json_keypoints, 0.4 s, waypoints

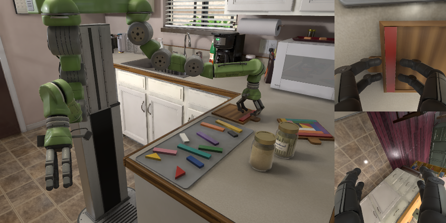R 468 -462 1090, 51 -35 -79, 72 -32 61, 126, tips 18 -74 147, 18 74 147, -18 74 147, -18 -74 147. L 573 517 990, 0 0 -100, -100 8 0, 35, tips 18 26 130, 18 -25 131, -18 -25 131, -18 25 130. Base. Camera 1008 -638 1517, -61 68 -41, 75 66 0
{"right": {"points": [406.7, -420.3, 1184.5, 415.0, -438.7, 1045.5, 520.9, -485.3, 1134.8], "thumb": [18.4, -73.9, 146.7], "index": [18.4, 73.7, 146.7], "middle": [-18.4, 73.7, 146.7], "ring": [-18.4, -73.7, 146.7]}, "left": {"points": [572.9, 516.2, 1110.4, 545.7, 518.8, 990.4, 600.2, 514.5, 990.4], "thumb": [18.4, 25.6, 130.5], "index": [18.4, -25.1, 131.1], "middle": [-18.4, -25.4, 131.0], "ring": [-18.4, 24.6, 130.4]}, "base": [0.0, 0.0, 0.000]}

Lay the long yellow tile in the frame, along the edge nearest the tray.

{"right": {"points": [406.5, -421.0, 1184.5, 414.8, -439.2, 1045.4, 520.7, -485.9, 1134.6], "index": [18.4, 73.6, 146.7], "middle": [-18.4, 73.6, 146.7], "ring": [-18.4, -73.6, 146.7]}, "left": {"points": [564.3, 466.0, 1128.9, 540.1, 481.1, 1008.9, 589.2, 450.9, 1009.0], "thumb": [18.4, 26.4, 130.5], "index": [18.4, -26.5, 130.9], "middle": [-18.4, -26.9, 130.8], "ring": [-18.4, 26.7, 130.3]}, "base": [0.2, -0.2, 0.000]}
